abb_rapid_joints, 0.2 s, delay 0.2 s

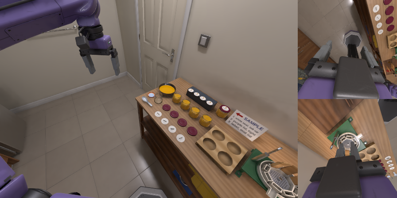R joints 138 11 -81 113 67 -70 78, 193 -620 248, 0 0 -100, -24 97 0, 22. L joints 151 34 49 82 -1 -123 76, 495 229 482, 0 0 -100, 0 -100 0, 94. Torso joints 809. Base. Camera 132 10 708, 70 8 -71, 11 -99 0
T_ROB_R: MoveAbsJ [137.9,10.8,-80.8,112.6,67.4,-70.0,77.9], vmax, fine, tool0;
T_ROB_R: g_MoveTo 21.7;
T_ROB_L: MoveAbsJ [151.4,33.8,48.7,81.8,-1.2,-122.7,75.5], vmax, fine, tool0;
T_ROB_L: g_MoveTo 94.0;
Set_torso [809.5];
Set_base [0.0,0.0,0.0];

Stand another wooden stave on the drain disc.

T_ROB_R: MoveAbsJ [142.6,25.5,-87.8,116.3,66.4,-58.2,40.4], vmax, fine, tool0;
